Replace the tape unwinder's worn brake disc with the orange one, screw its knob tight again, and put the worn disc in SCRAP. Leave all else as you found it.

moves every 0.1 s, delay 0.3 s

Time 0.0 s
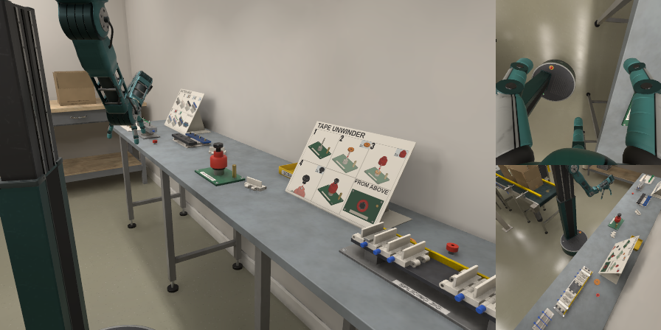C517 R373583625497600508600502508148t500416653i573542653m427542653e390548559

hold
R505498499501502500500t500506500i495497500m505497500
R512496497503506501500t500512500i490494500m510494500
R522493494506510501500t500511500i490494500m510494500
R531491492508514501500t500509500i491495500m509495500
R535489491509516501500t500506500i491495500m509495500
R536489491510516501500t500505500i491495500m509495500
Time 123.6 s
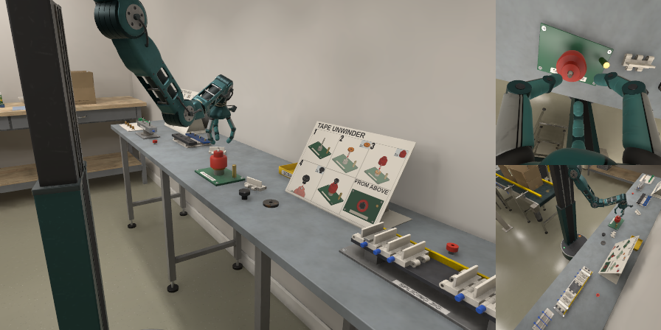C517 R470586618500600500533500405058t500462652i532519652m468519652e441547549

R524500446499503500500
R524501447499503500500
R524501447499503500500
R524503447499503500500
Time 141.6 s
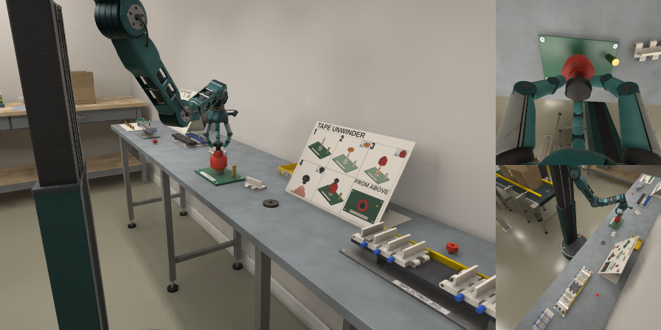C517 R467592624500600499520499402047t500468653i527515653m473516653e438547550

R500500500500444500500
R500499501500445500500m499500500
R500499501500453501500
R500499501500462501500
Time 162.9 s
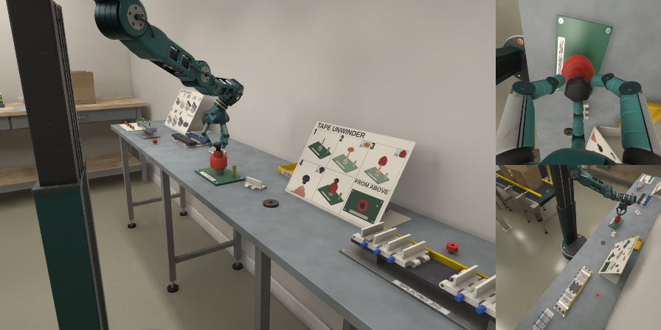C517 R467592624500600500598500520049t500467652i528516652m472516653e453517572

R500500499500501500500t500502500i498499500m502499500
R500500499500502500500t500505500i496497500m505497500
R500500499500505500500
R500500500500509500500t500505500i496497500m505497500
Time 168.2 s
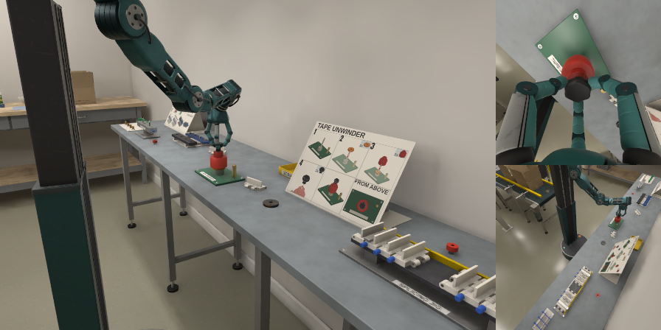C517 R467592624500600499580500439039t500472652i523513652m476514653e447538558

R499500500500555500500
R499500500501543499500
R499500501501523499500
hold
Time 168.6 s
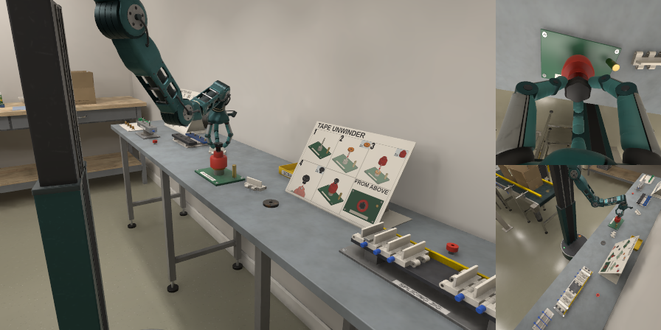C517 R467592624499600499514500401039t500472652i523513652m476514653e439547550

hold
hold
R500499501499498499500t500507498i492495497m510494496
R500499501499497500500t500499500i499500500m501500500
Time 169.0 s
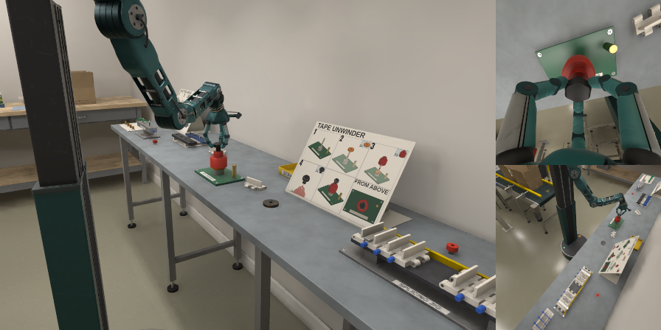C517 R467592624499600501474501403039t500472652i523514652m476514653e435549548

R500500501499495500500i501500500m499500500
R500500501500491500500t500498500i501501500m499501500
R500500500500474500500t500498500i501501500m499501500
R500500500499456500500t500497500i501501500m498501500
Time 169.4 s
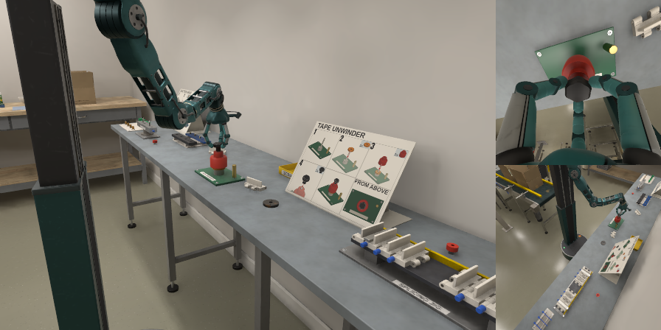C517 R467592624500600500476500403042t500471652i525514652m475515653e435549549

R501500500500446500500t500498500
R500500500500445500500t500500499
R501500500500445501500t500501500i501501500m498501500
R501500500500445501500t500500501m499501499
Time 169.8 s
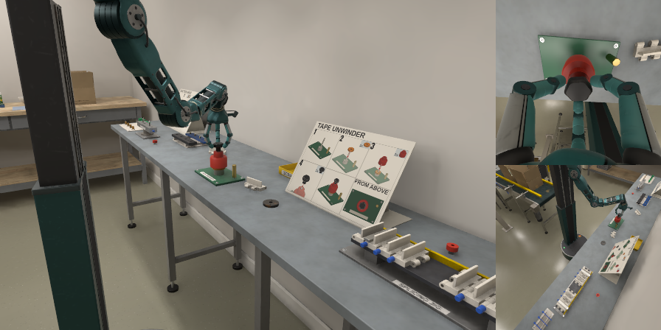C517 R467592624500600499520499402046t500468652i527515653m473516653e438548550

R501500500500445501500t500499501
R500500500500446500500t500499500
R500499501500453500500
R499499501500461501500i501500500
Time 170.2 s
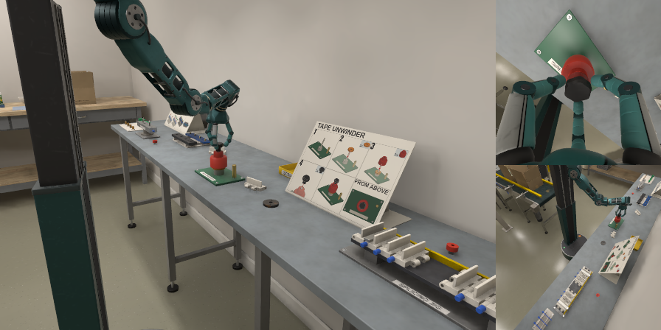C517 R467593624500600500583500444048t500468653i528516653m471517653e446539557

R500499500500467501500
R500499499500477500500
R500500499500489500500
hold
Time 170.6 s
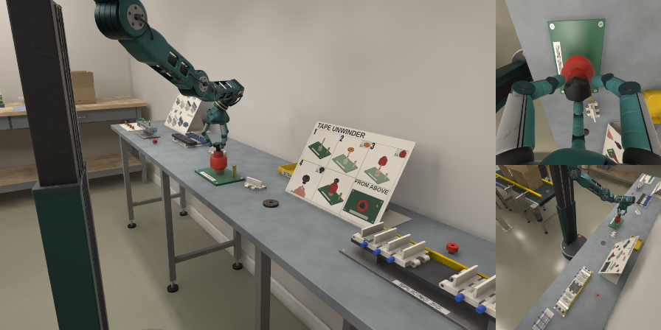C517 R467592625500600500600500504049t500467652i528516653m471517652e451524568

hold
R499500500500501500500t500501500i498499500
R499500500500502500500t500505500i495497500m504498500
R500500500500505500500
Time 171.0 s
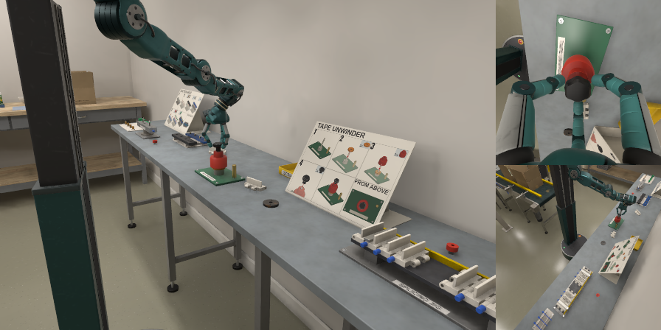C517 R467592624500600500598500520049t500467652i528516653m471517652e453516573

R501500500500509500500t500505500i495497500m504498500
R501500500500522500500t500499500i499500499m501499500
R500500500500535500500t500505498i493496497m506496498
R500501499500545500500t500511496i486492494m513492495
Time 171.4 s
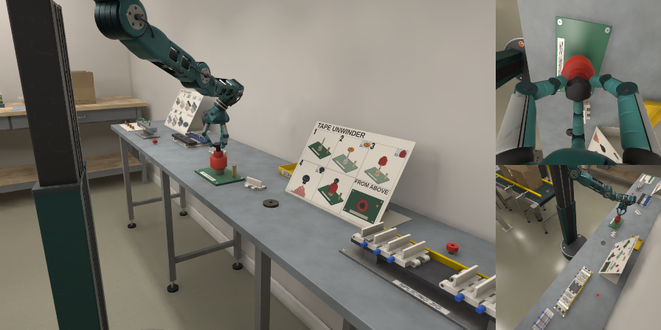C517 R467592625500600500599500515043t500471653i525515653m474515652e453518572

R500501499500550500500t500516494i482489492m518489492
R499500499500554500500
R499500499500555500500
R499500499500555500500
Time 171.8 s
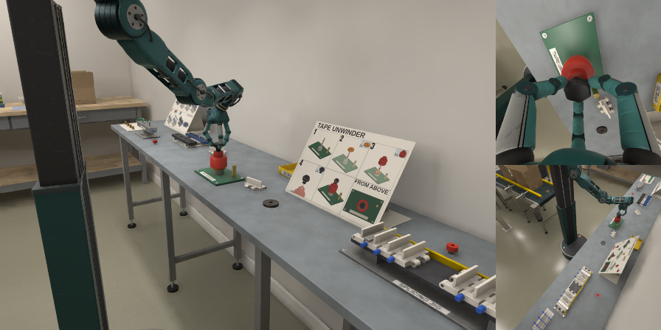C517 R467592625500600500594500465040t500471652i523513652m475515652e450531564

R499500499500555500500
R499500499500555499500
R499500500500555499500
R499500500500544499500
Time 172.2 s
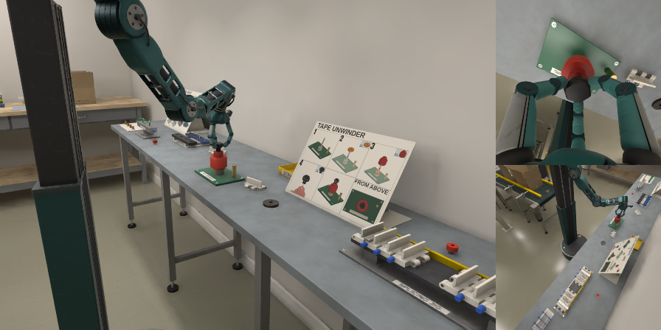C517 R467593624499600500542500409039t500472652i523513652m475514652e443544553

R499500501500523499500
hold
hold
R499499501500500500500
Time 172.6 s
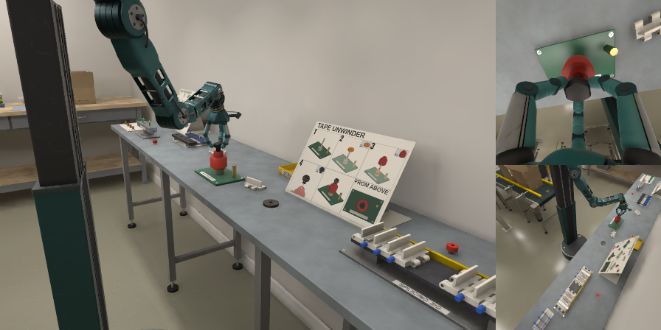C517 R467593624500600500476500403039t500472652i523513652m475514652e436549549

hold
Ri484490492m516489492
R499500501499499500500t500507498i492495497m508494497
R499500501499498500500t500499500i499500500m501500500
R499500501500496500500i501500500m499500500
R499500501500494500500t500498500i501501500m499501500
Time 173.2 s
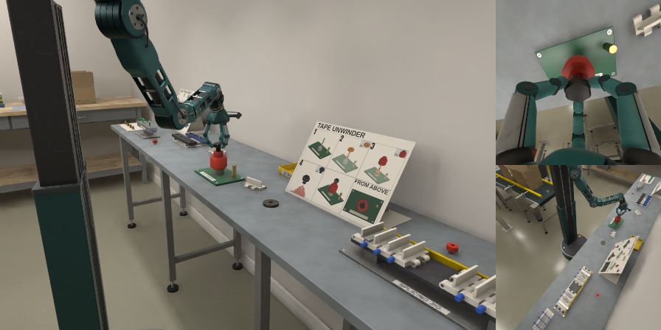C517 R467593624500600501474501403039t500472652i523513652m475514652e435549548

R500500500499483500500t500498500i501501500m498501500
R500500500499464500500t500498500i501501500m498501500
R501501500500450500500
R501500500500445500500i500500499
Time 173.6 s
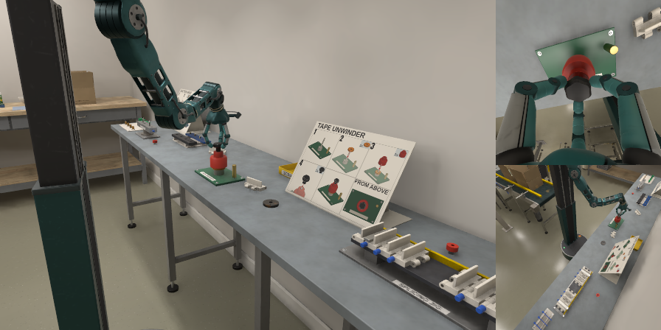C517 R467592624500600501478501402043t500470652i526515653m474515652e435549549

R501500500500445500500i500500499
R500499501500445501500i502501500
R501500501500445501500
R500499501500445501500
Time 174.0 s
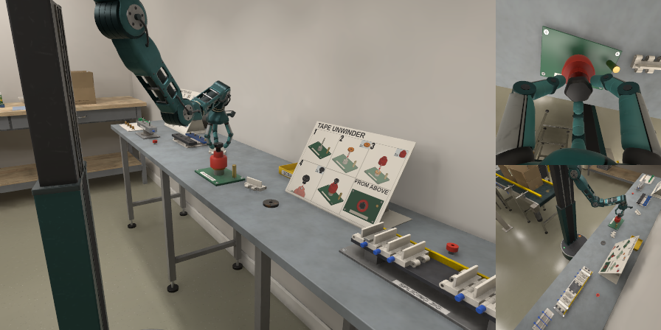C517 R467593624500600499538499408047t500468652i527515653m472516652e441545552

R500499500500450501500t500499500m499500500
R500499500500458501500
R500500500500464500500
R500500500500470500500
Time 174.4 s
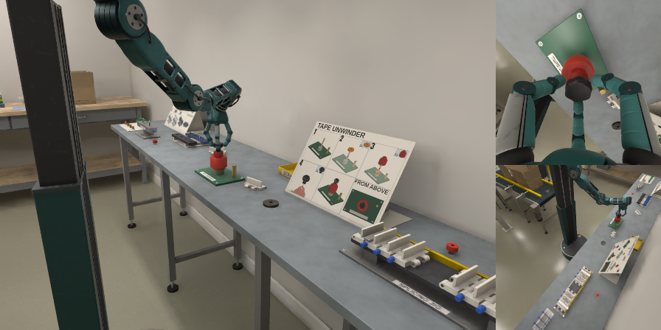C517 R467593624500600500592500462048t500468652i528516652m472516652e449534561

R500499500500483500500
R500499500500494500500
hold
hold
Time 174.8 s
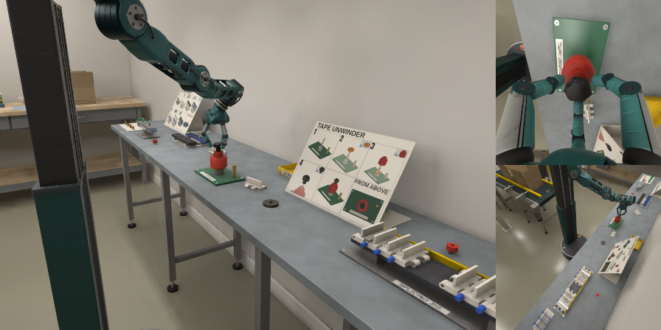C517 R467593624500600500599500514049t500467652i528516653m472516653e453518572

R499500499500501500500t500504500i496498500m503498500
R499500499500502500500t500505500m504497500
R500501499500505500500t500505500i495497500
R501500500500509500500t500505500i499500500m504497500
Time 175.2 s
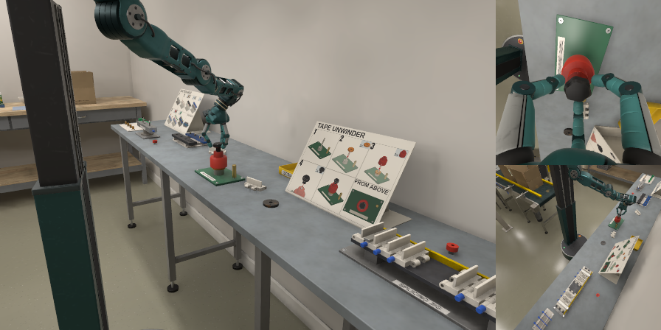C517 R467592624500600500598500520049t500467652i528516653m472516653e453515573

R501500500500522500500t500503499i496498498m504498498
R500500500500535500500t500508497i489494496m511494496
R500501500500545500500t500513494i482490492m517490492
R500500500500551500500t500514494i482489492m518490492
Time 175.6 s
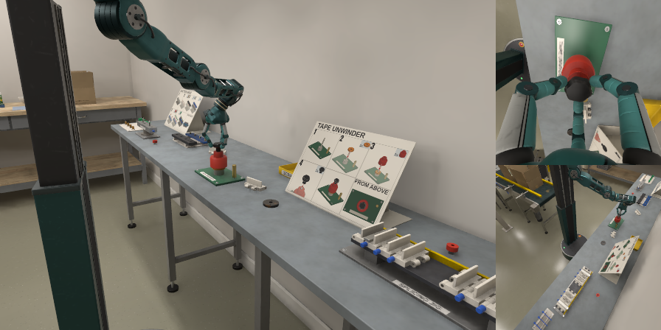C517 R467592624500600500599500513042t500471653i526515653m474515653e452520571

R500500499500554500500
R500500499501555500500
R500500499500555499500
R500500499500555499500
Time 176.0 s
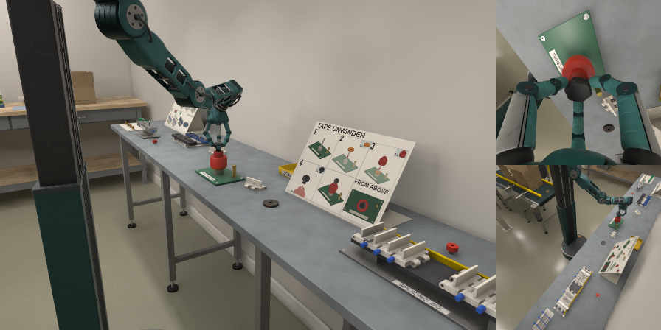C517 R467593624500600499590500456039t500472652i524514652m476514652e448535561

R500500499500555500500
R500500499500555500500
R500500499500544499500
R499500500500523499500
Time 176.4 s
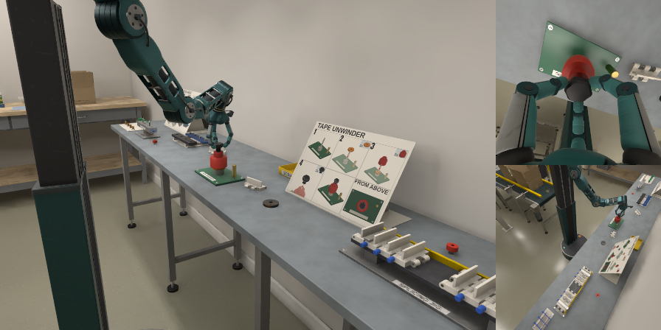C517 R467593624500600499533499405039t500472652i524514652m476514652e441546551

hold
hold
hold
R500499499500499500500t500507498i491495497m509495497
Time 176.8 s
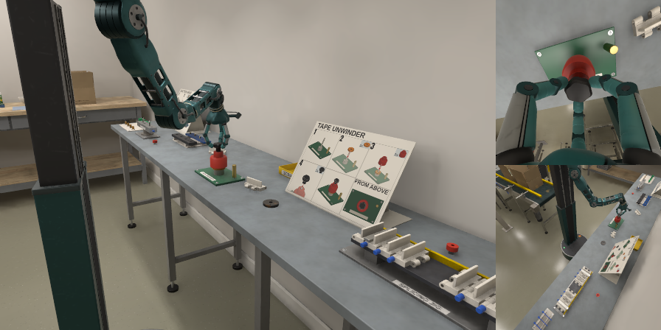C517 R467593624500600500475500403039t500472652i524514652m476514652e435549549

R500499499500498500500t500499500i499500500m501500500
R500500500500496500500i501500500m499500500
R500500500500490500500t500499500i501501500m499501500
R500500499500474500500t500498500i501501500m498501500
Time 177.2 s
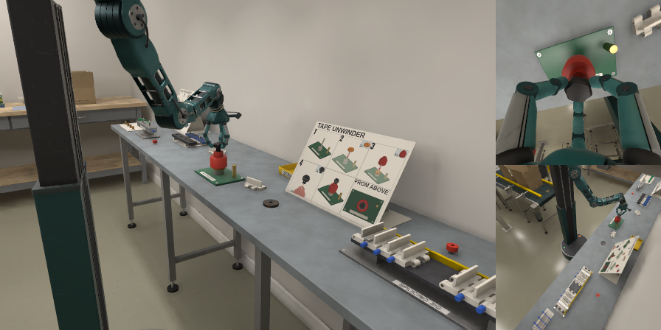C517 R467593624500600500475500403039t500472652i524514652m476514652e435549549

R500500499500457500500t500498500i502501500m498501500
R501500500500447500500t500498500
R501500501500444500500t500499499
R501499501500444501500t500499500m499501500
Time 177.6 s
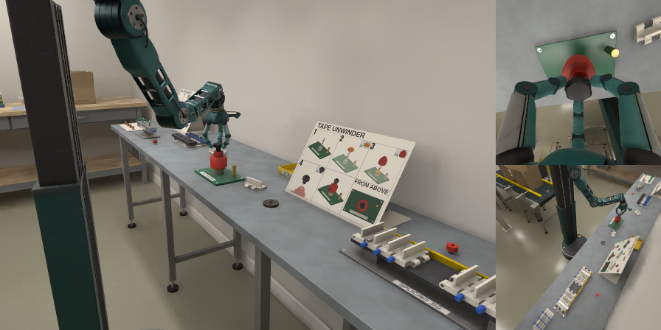C517 R467593624500600500492500400044t500470652i526515653m474515653e436549549

R500499500500445501500
R500500500501445501500i501500500
R500500501501447500500
R500499501500454500500
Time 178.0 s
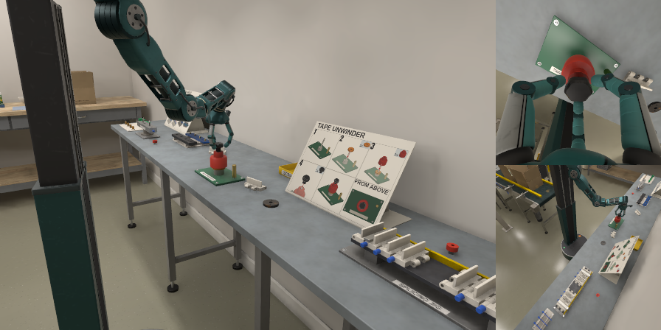C517 R467593624500600499564499423048t500468652i528516653m472516653e444542555

R500499501500461500500
R500500500500466500500
R500499499500476500500
hold
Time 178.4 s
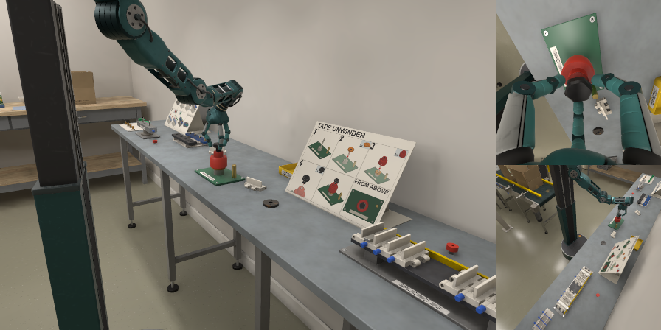C517 R467593624500600500599500485049t500467652i528516653m472516653e450529565

R500500500499498500500
hold
hold
R500501499500501500500t500501500i498499500m501499500
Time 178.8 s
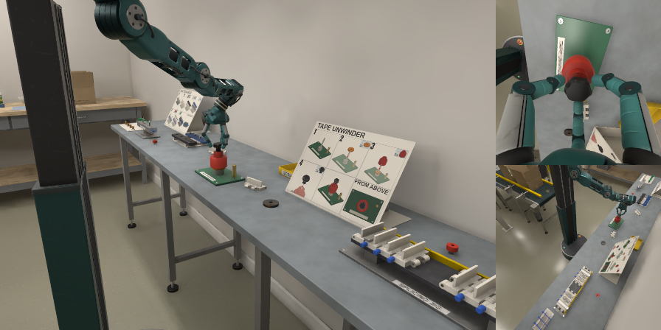C517 R467592624500600501598500520049t500467652i528516653m472516653e452518572

R500500499500502500500t500505500i495497500m505497500
R500500499500505500500
R500500500500509500500t500505500i495497500m505497500
R500500500500522500500t500502499i496498498m504498498
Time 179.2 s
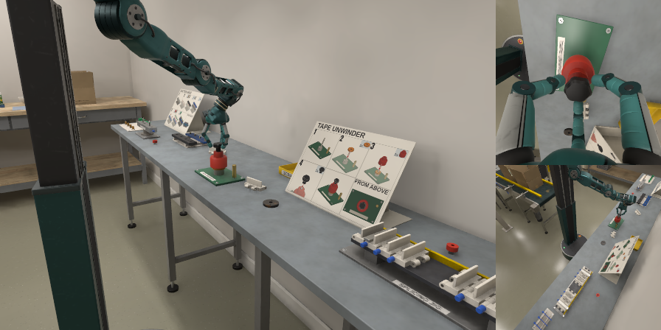C517 R467593625500600500598500519049t500468652i528516653m472516653e453516573

R500500500500535500500t500507497i489494495m510494495
R500501500501545500500t500513495i483490492m517490492
R500500500501550500500t500514494i481489491m518489491
R500499499500554500500t500514495i482490492
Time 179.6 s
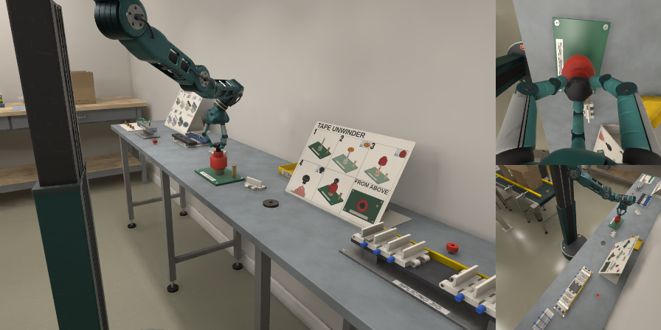C517 R467593624500600500600500504042t500471653i525515653m475515653e452523569

R500500500500555500500m518490492
R500500500500555500500
R500499499500555499500
R500500499500555499500
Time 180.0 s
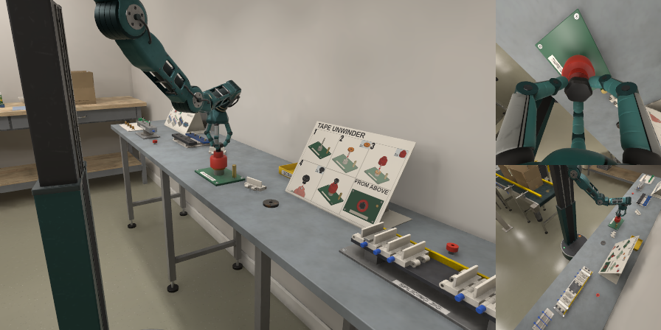C517 R467593624500600500580500439039t500472652i524514652m476514652e446539558

R500500499500555500500
R500499500500544500500
R500499500500523500500
hold
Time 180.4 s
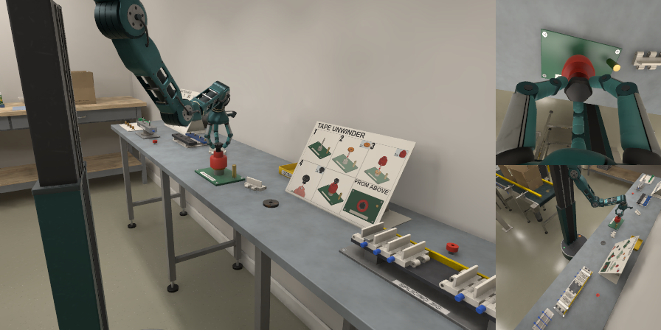C517 R467593624500600500514500401039t500472652i524514652m476514652e439547550

hold
R500499500500499499500t500510496i486492494m513492494
R500499499500498499500t500503499i495497499m505497499
R500499499500496500500t500499500i501500500m499500500
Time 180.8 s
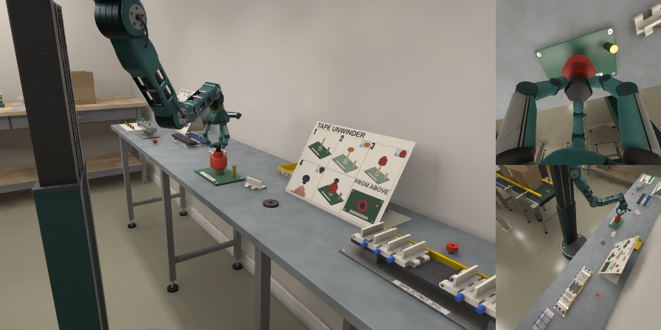C517 R467593624499600500474500403039t500472652i524514652m476514652e435549549

R500499500500491501500t500499500
R500500499500474500500t500499500i501501500m498501500
R500500499500456500500t500498500i502501500
R500500500500447500500t500498500m498501500
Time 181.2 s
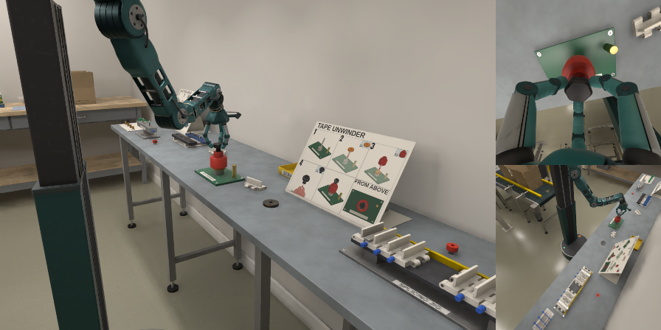C517 R467593624500600500477500403041t500471652i525514653m475514653e435549549

R500500500500445501500
R501500501500445501500i501501500
R501500501500446500500t500499500
R500500501500446500500m499501500
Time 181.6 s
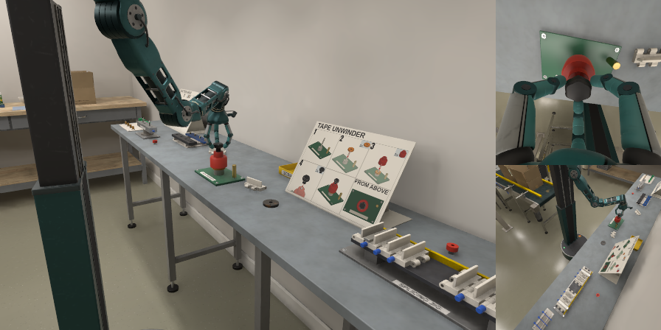C517 R467593624500600500529500404046t500469652i527516653m473515653e440546551

R500499500500447501500
R500498500500452501500
R500499500500459501500
R500500500500465500500
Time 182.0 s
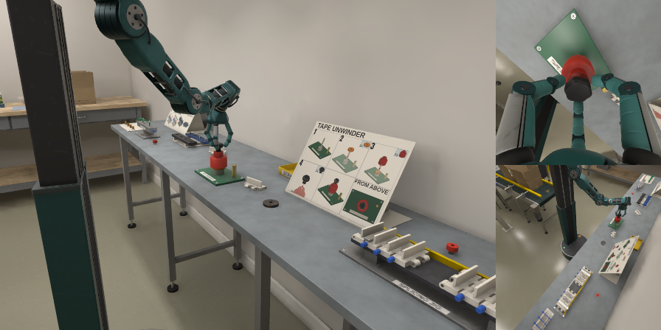C517 R467593624501600500587499451048t500468652i528516653m472516652e447536559

R500500500500478500500
hold
hold
hold
